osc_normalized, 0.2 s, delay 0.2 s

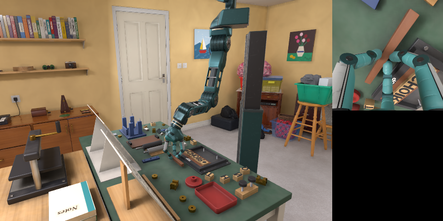R 275 413 31, 0 0 -100, -71 -70 0, 14, tips 0 -21 152, 11 6 150, -11 6 150. Base. Camera 52 1331 526, 27 -93 -26, -96 -27 -3

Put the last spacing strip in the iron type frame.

[-0.225, -0.101, 0.088, 0.000, 0.000, 0.000, 1.00, 0.000, 0.000, 0.000, 0.001, -0.006, -0.004, 0.000, -0.006, 0.000, 0.000, 0.000, 0.000]
